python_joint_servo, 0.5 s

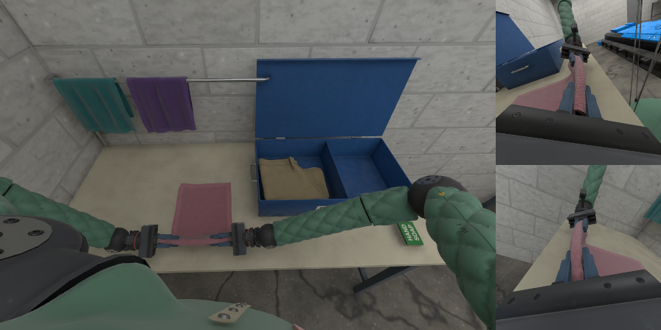R joints 66 11 -131 99 47 29 151, 374 256 75, -37 92 -12, 76 37 54, 17. L joints 46 81 -122 109 30 54 147, 321 392 74, 37 -92 -12, -81 -25 -54, 16. Torso joints 923. Base. Head 20 49. Camera 134 35 859, 61 22 -76, 34 -94 0
right.servo_j([1.149, 0.194, -2.280, 1.730, 0.826, 0.505, 2.631])
right.gripper.move(0.017)
left.servo_j([0.798, 1.408, -2.128, 1.900, 0.525, 0.942, 2.564])
left.gripper.move(0.016)
torso.move(0.923)
base.move(0.000, 0.000, 0.000)
head.move(0.351, 0.851)

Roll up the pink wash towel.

right.servo_j([1.103, 0.225, -2.205, 1.699, 0.681, 0.559, 2.365])
right.gripper.move(0.013)
left.servo_j([0.801, 1.403, -2.112, 1.875, 0.520, 1.033, 2.205])
left.gripper.move(0.013)
